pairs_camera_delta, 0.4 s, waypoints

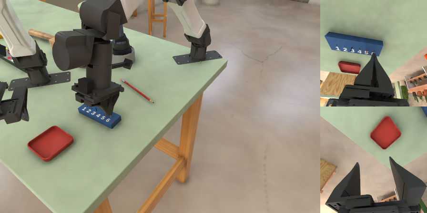R -317 28 450, 3 78 62, 94 -23 24, 75. L -137 13 600, -14 88 45, 85 34 -40, 0. Camera 451, 1 -75 -67

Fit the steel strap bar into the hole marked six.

R: position x=+0 y=+0 z=+0 | L: position x=+0 y=+3 z=+3 rotation rx=+0.1 ry=+0.0 rz=+0.0
